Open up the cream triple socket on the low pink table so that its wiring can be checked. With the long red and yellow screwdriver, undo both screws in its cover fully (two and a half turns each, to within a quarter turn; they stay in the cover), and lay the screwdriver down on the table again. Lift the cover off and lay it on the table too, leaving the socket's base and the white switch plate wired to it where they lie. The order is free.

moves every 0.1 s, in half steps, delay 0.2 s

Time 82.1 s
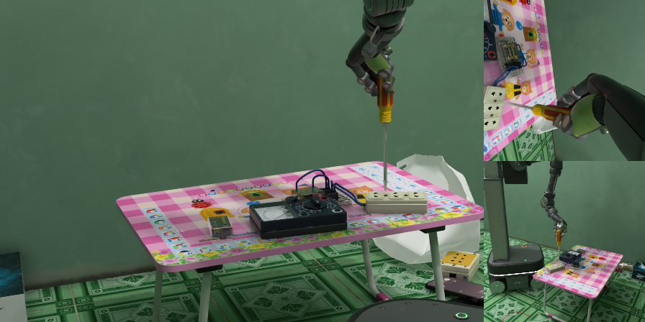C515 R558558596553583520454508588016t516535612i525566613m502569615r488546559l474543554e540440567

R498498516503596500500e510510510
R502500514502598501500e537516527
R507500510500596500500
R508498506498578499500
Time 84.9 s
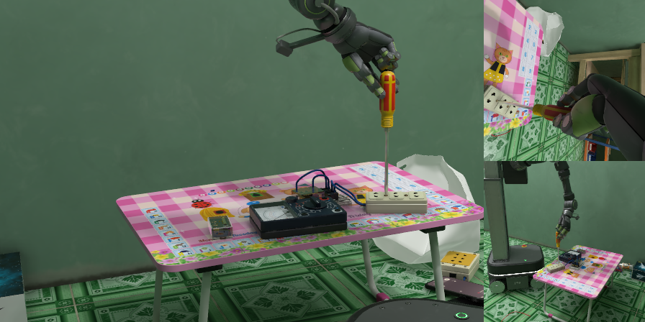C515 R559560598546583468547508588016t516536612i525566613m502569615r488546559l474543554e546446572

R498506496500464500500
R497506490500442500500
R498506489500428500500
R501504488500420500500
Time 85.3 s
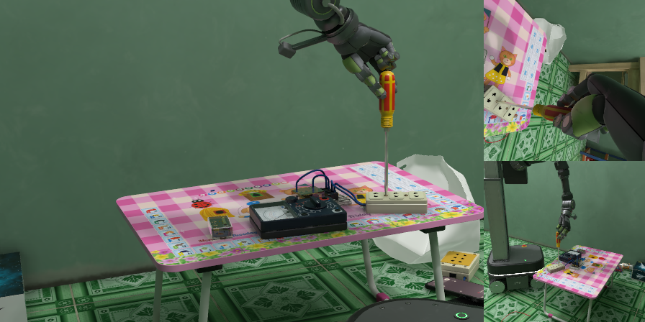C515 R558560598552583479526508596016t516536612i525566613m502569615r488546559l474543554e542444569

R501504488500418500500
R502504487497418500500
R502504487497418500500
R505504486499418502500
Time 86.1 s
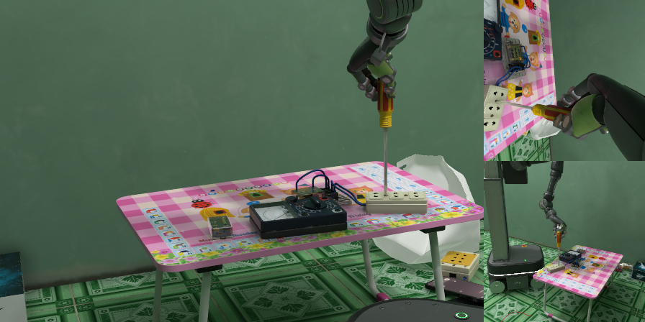C515 R559560596542582539424508564016t516536612i525566613m502569615r488546559l474543554e537447566

R509506494500418500500
R512506494500418500500
R510504497498416499500
R511504498498416499500
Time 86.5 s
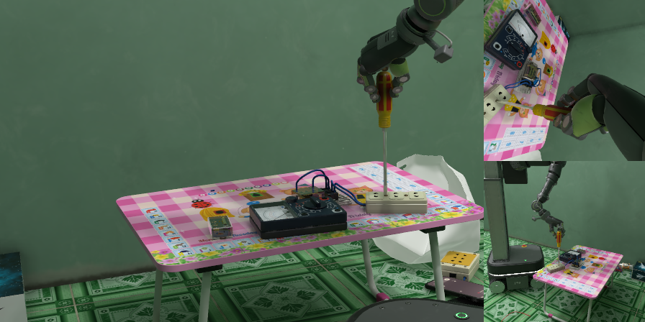C515 R560560595514582556401508512016t516536612i525566613m502569615r488546559l474543554e538455568

R510504500498416499500
R512504501498418499500
R508504503498420499500
R508506503498432499500
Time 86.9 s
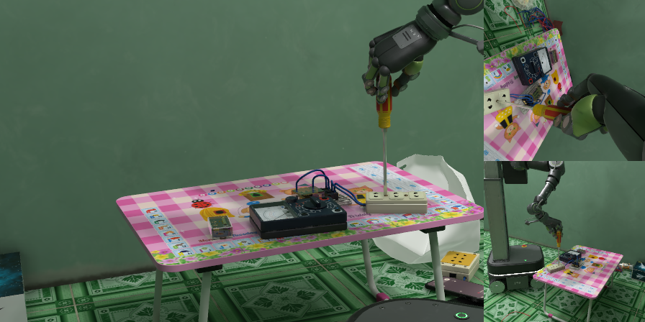C515 R561560595482582554410509456016t516536612i525566613m502569615r488546559l474543554e539466567

R505506504500450500500
R503504500500474500500
R500504500
hold
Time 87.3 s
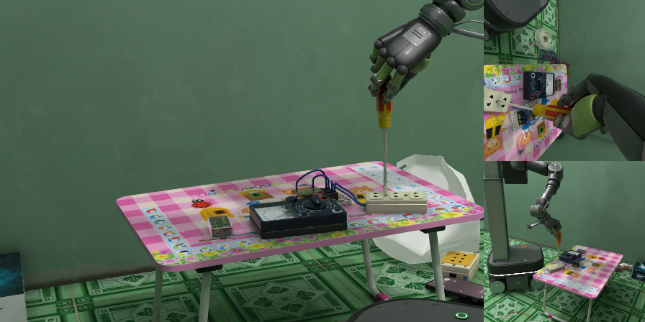C515 R562560595464583543432509427016t516536612i525566613m502569615r488546559l474543554e542472567

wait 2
R500498500
R500492500
R497488500
R498484499500502500500
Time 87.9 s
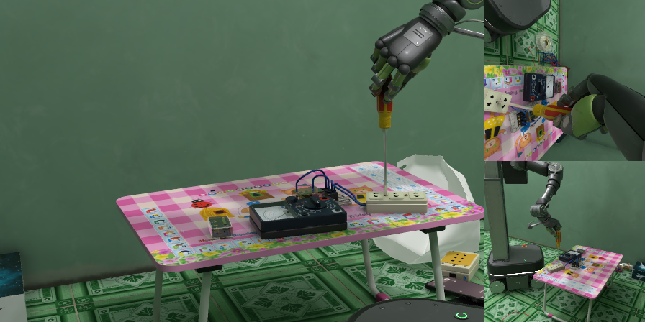C515 R562560595464583543432509427016t516536612i525566613m502569615r488546559l474543554e541471567

R497488498500516500500
R495494496500536500500
R492498494500562500500
R491498496500582500500
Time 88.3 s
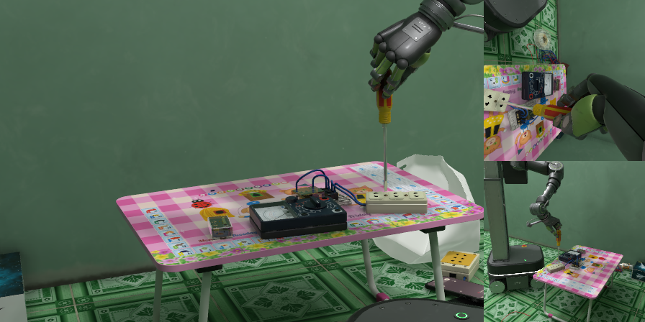C515 R561558595469583547424508436016t516536612i525566613m502569615r488546559l474543554e540468567

R489498494500592500500
R490498497500592500500
R488498499500592500500
R489498502502592501500
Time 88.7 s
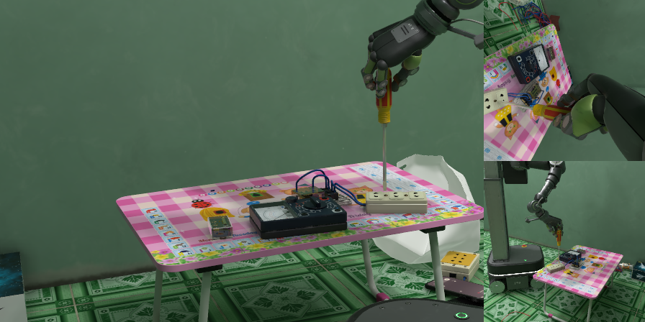C515 R560558595502583556401508491016t516536612i525566613m502569615r488546559l474543554e537457567

R490498503503590500500
R492498504501592498500
R492498507500590500500
R493498510500592500500
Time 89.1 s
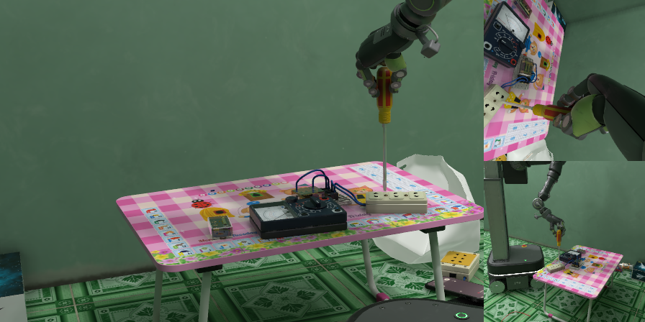C515 R559558595535583544415508553016t516536612i525566613m502569615r488546559l474543554e537446566

R494496511501592498500
R494496511501592498500e481484478
R494498511503592500500e503490500
R497498510502592501500e524494518
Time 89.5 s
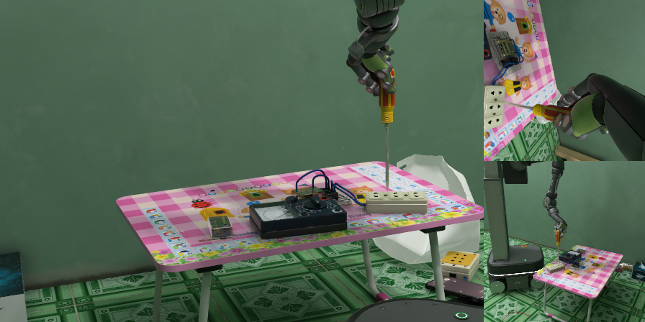C515 R559558596555583513464508593016t516536612i525566613m502569615r488546559l474543554e533441562

R502498511502592501500e539504531
R504498511500592500500
R507498508498594499500
R508498506500590500500
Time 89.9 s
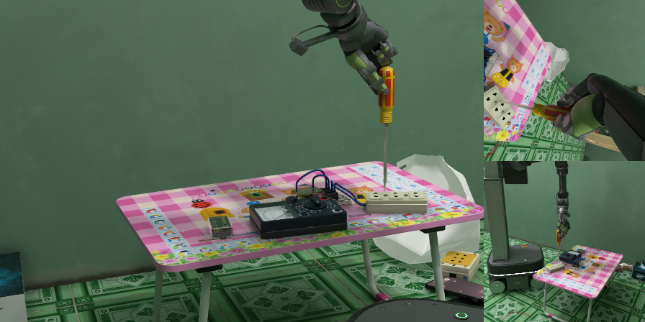C515 R558558598551583479528508596016t516536612i525566613m502569615r488546559l474543554e540442568

R508500503500576500500
R506498502500554500500
R504498501500530500500
hold
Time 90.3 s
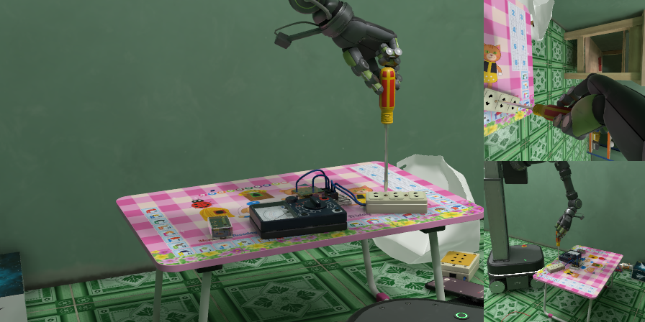C515 R559558598533583455573508568016t516536612i525566613m502569615r488546559l474543554e549447573

hold
hold
R498502499500492500500
R497506498500488500500
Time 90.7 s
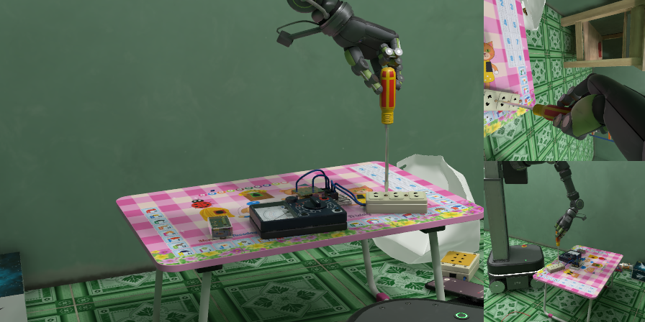C515 R559558598530583454576508564016t516536612i525566613m502569615r488546559l474543554e550448574

R497506498500490500500
hold
R501502498
R501504498
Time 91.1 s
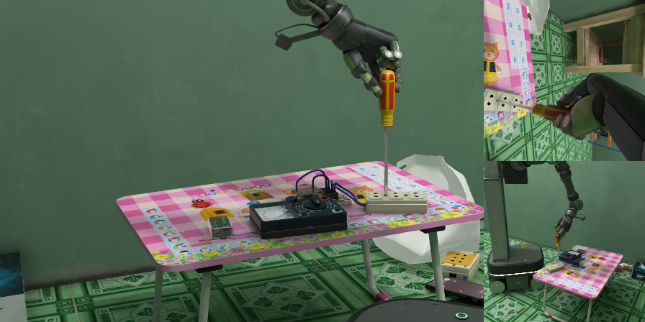C515 R559560598533583455572508569016t516536612i525566613m502569615r488546559l474543554e549449573

hold
hold
hold
R500502497500484500500
R498506496500466500500
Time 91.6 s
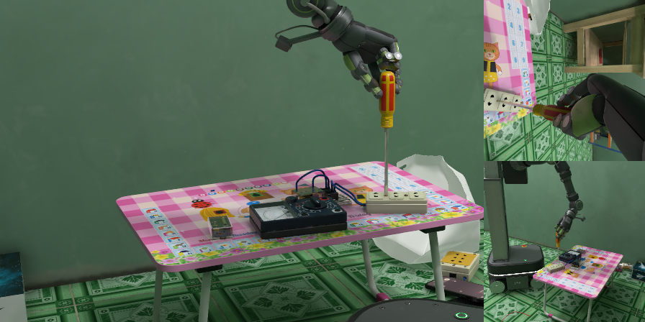C515 R559560598533583455572508569016t516536612i525566613m502569615r488546559l474543554e549449573

R495506494500444500500
R494504491500426500500e448476469
R496504489500418500500
R497504488500416500500
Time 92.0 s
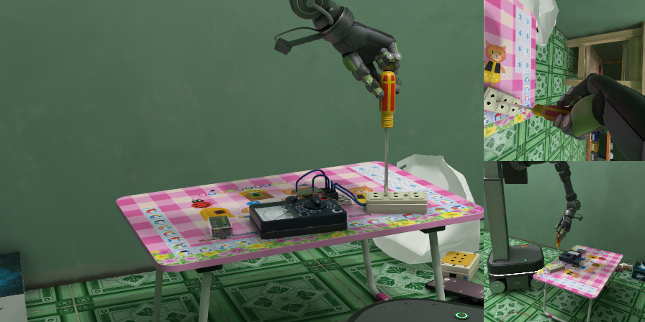C515 R558560598544583466550508586016t516536612i525566613m502569615r488546559l474543554e543445570

R500504487500418500500
R502504487498418499500e464502471
R502504487498418499500e490508493
R502504487499416502500e509510512
